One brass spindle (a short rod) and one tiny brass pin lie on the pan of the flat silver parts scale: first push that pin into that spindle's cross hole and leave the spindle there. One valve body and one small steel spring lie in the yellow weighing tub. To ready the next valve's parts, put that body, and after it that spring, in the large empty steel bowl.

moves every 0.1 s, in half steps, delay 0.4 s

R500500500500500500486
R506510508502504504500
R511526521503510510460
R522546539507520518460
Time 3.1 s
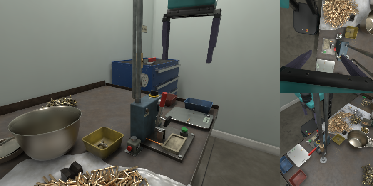C518 R533512377500600500414500552128e543450356

R531564558511528525460
R536574570512534529469
R538580574512538533464
R538578572510540537500
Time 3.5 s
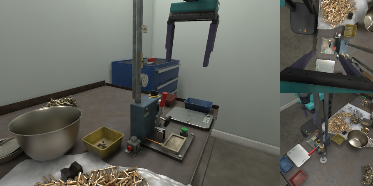C518 R534516380495600502417495556100e546453356

R538574570506542536483
R538570568504542536500
R536570568502540538500
R534568568500538540500
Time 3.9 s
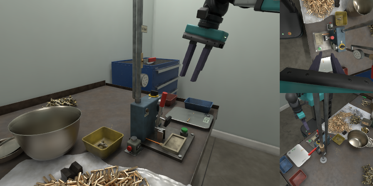C518 R541532394476596513437474573035e562467361

R534568568496538540500
R535566566494538540500
R535564566494536542503
R533562564492532544500
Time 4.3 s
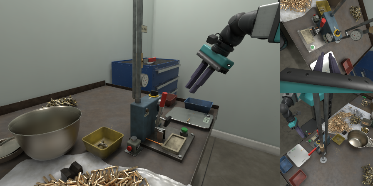C518 R549547408456586524470460587020e580485366

R533560560490530544500
R533558558488530543500
R535558556486528545503
R533556556486526545495
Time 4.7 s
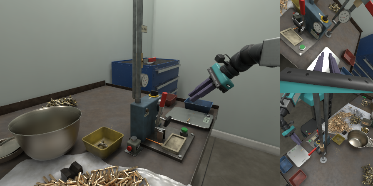C518 R556561422439572534506461592020e596505372

R531552554486522545500
R528544546486518539500
R522534535490514532500
R517526525495508522500
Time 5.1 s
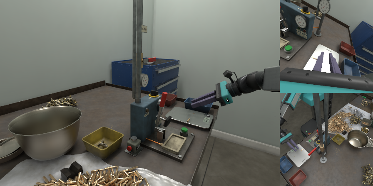C518 R563573434426553542535477591023e610526380

R513520521497504514500
R511518517499502510500
R507512512502502506500
R506508506
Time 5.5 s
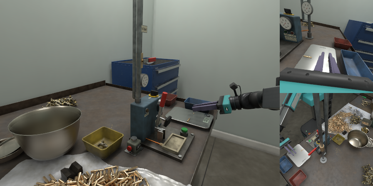C518 R568582443420536547550497587018e619545387

hold
hold
hold
hold
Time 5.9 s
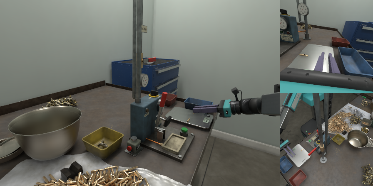C518 R570585446418531549551500586018e623553390

hold
R498502500
R496506498
R496508496
R498508498
R500506500
R500504500
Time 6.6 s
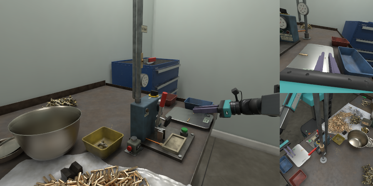C518 R570586446418531549551500586018e623554390

R500504500
R500504500
R500504500
R500504500
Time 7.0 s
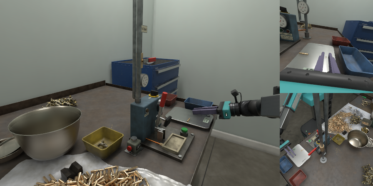C518 R570587446418531549551500586018e622555390

R500500500
hold
hold
hold
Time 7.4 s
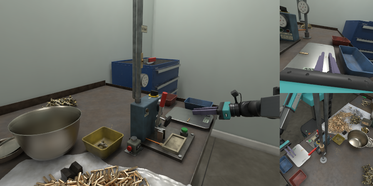C518 R570587446418531549551500586018e622556390

hold
hold
R500500500500500500495
R500500502500500500482
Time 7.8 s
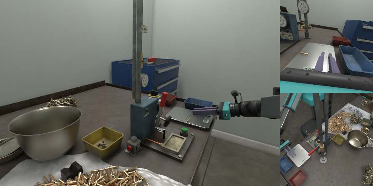C518 R570587446418531549551500586018e622555389

hold
hold
hold
hold
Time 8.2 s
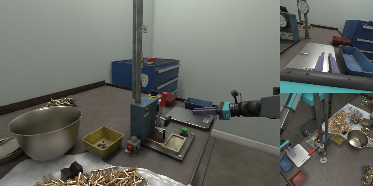C518 R570587446418531549551500586017e622555389

hold
R498494498504498496500
R498488498509494490500
R498484496513490485500
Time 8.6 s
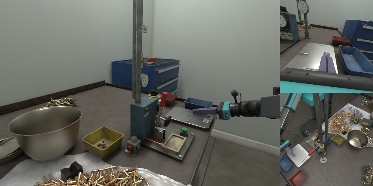C518 R570587446418531549551500586002e622555390

R496484494517488481500
R495488490523484475500
R493490488528482471500
R491490483532478466500
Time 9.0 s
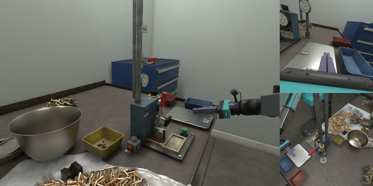C518 R569586446419533548549494587002e622554390

R489490481534474462500
R489490481536470460500
R489490481538468458500
R491494481538466460500
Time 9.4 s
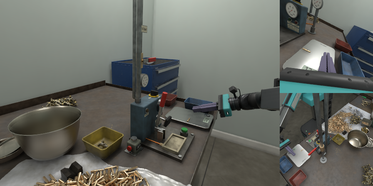C518 R568583443420540545535470589002e620547390

R491496481536466460500
R491498481534464462500
R491498481534462462500
R493498482534460462500
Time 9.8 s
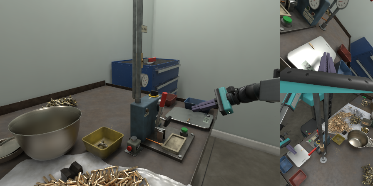C518 R566581439424552540502441581002e616538388

R493500482534460464500
R493500484532458464500
R495502484530456466500
R495504484528454465500
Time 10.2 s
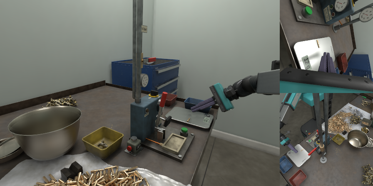C518 R564581436430562535465427559002e611531387

R495504484528452467500
R495502486526452467500
R497502486526452467500
R497504486526450467500
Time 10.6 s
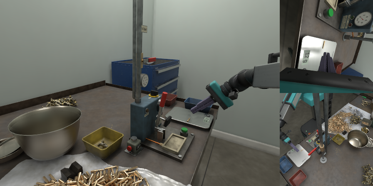C518 R563581432437572530433431526002e605525387

R497504486524448469500
R497506488522448471500
R497506490519446473500
R497508490519446473500
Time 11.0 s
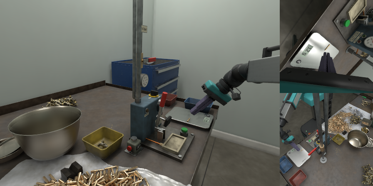C518 R562582429446581525416448486002e600521387

R499508490517444473500
R497508490517444473500
R498510492515448475500
R498510494511458479500
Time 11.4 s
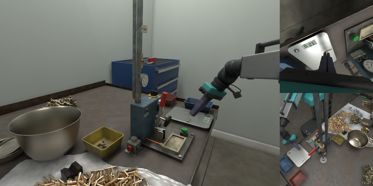C518 R561583426457588518423474442002e592517389

R498510498509468484500
R498508500507476490500
R500508498502484494500
R500506498502490496500
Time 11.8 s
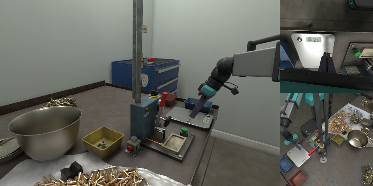C518 R561585424466593514444492418002e587516390

R500504500502492496500
hold
R500500500500496498500
hold
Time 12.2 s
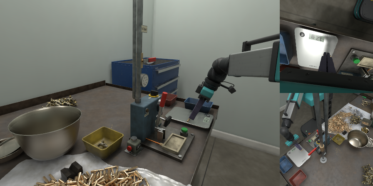C518 R561587424470595512457499410002e583516391

hold
hold
R498500500496500494500
R498498502493500484500
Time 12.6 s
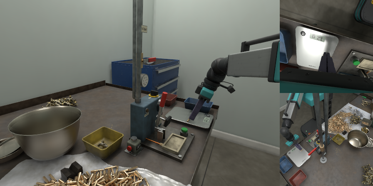C518 R561587424472595512461500408002e583516391

R498498502489500475500
R498498502488500471500
R498498502488500471500
R498498502489500477500
R500500500493500488500
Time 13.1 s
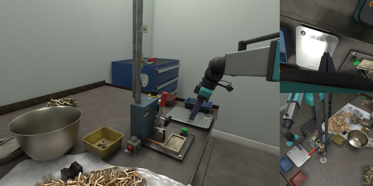C518 R560587424477597510461500408002e579515393

R500502500
R500504500
R500504500
R500504500
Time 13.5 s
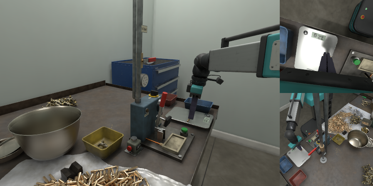C518 R560587425496600501461500408002e566513400

hold
R500500500
hold
hold
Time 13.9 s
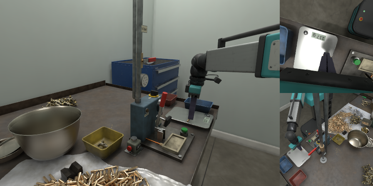C518 R560587425497600500461499408002e566514400

hold
hold
hold
hold
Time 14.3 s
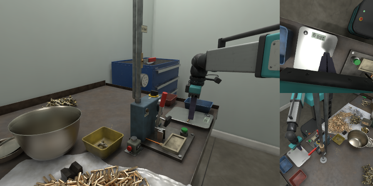C518 R560587425497600500461499408002e566514400

R500502500
hold
hold
R498502502
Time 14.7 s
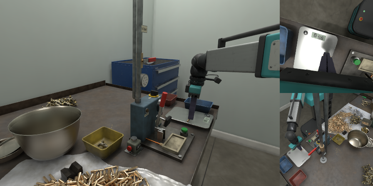C518 R560587425497600500461499408002e566514400

R498502502502500502500
R500504502507500514500
R502506500513500527500
R502504500516500535500
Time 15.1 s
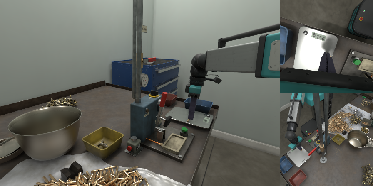C518 R560587425497600501461499408002e566514400

R500504500516500533500
R500502500509500521500
R500502500504500508500
hold
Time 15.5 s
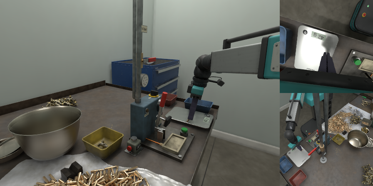C518 R560588425487599505461500408002e572515397

hold
hold
hold
hold
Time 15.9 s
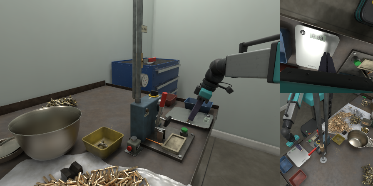C518 R560588425472595512461500408002e582517392

R502502498
R502504498
R502504498
R502504500
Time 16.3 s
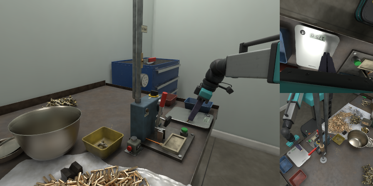C518 R560588425471595513461500408002e582517392

R502504498
hold
R502506500
hold
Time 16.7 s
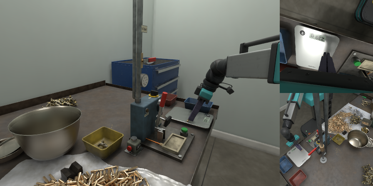C518 R560589425472595513461500408002e582518391

hold
hold
hold
R500502500
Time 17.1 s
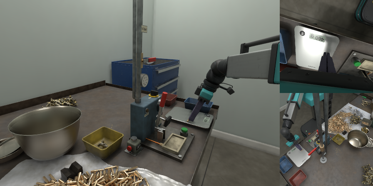C518 R560589424471595513461501408002e582518391

R500502500498500498514
R500502500498500498509
hold
R500502500500500500500
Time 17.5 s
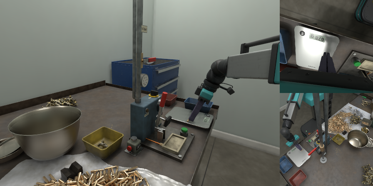C518 R560589424471595513461500408002e583518391

hold
hold
R500498500500500498500
R498494502495500488500
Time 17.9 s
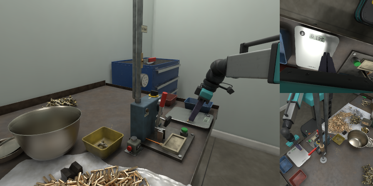C518 R560589424472595512461500408002e582518391

R494490506491500477500
R492488508489500473500
R492488508487500473500
R496490506487500473500
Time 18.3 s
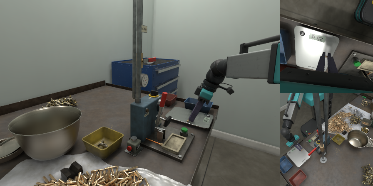C518 R560589424472595512461500408011e582518391

R496494506491500475500
R496496504495500486500
hold
hold
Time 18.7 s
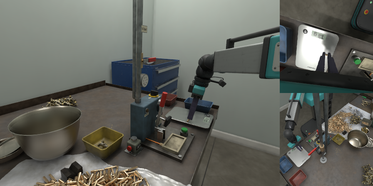C518 R559587425489599505461500408011e571514398

R500500500500500500489
hold
hold
hold
